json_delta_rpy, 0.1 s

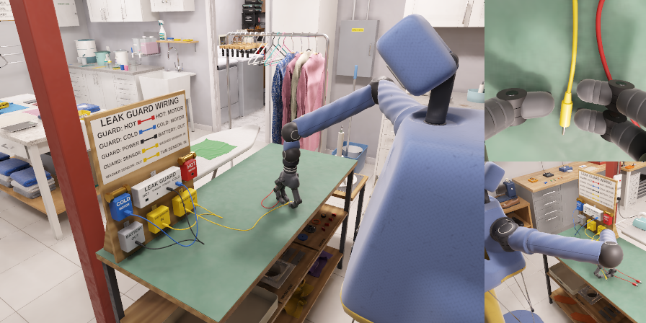R 628 -438 4, 5 -2 -100, 93 -36 5, 19, tips 0 -22 158, 15 19 160, -15 20 160. Base. Camera -22 801 843, 54 -74 -40, -81 -58 -2

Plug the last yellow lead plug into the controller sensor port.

{"arm": {"position": {"x": 0.1, "y": -0.2, "z": -1.2}, "grip": 0.13}}
